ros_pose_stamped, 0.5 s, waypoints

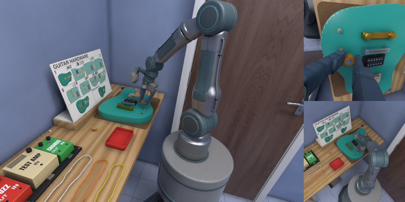R 378 -178 99, 25 -4 -97, 94 -21 25, 23. Base. Camera 58 654 575, 26 -84 -47, -94 -34 9
pose: {position: {x: 0.3779, y: -0.1775, z: 0.0988}, orientation: {x: 0.773, y: 0.622, z: 0.084, w: 0.096}}
gripper: {position: 0.0230}
base: {forward: 0.0000, left: 0.0000, turn_left: 0.000}

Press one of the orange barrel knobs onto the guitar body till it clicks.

pose: {position: {x: 0.3677, y: -0.2215, z: 0.0834}, orientation: {x: 0.786, y: 0.607, z: 0.072, w: 0.094}}
gripper: {position: 0.0000}
base: {forward: 0.0000, left: -0.0001, turn_left: 0.000}
